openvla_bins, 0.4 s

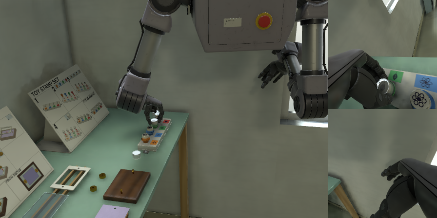R 426 -119 1567, -53 73 43, 20 -38 90, 96, tips 15 -12 123, 26 105 124, 5 106 125, -16 106 122, -40 102 103. L -42 53 1658, 5 92 39, -85 24 -47, 27, tips 15 -23 124, 22 -65 125, 5 -66 125, -12 -42 56, -28 -39 51. Base. Camera 759, -4 -92 -39

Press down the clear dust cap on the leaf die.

128 128 128 128 128 128 255 128 128 128 128 128 128 128 128 128 128 128 128 128 128 128 128 128 128 128 127 128 69 127 143 131 129 121 130 128 121 130 128 128 128 128 128 128 128 128 128
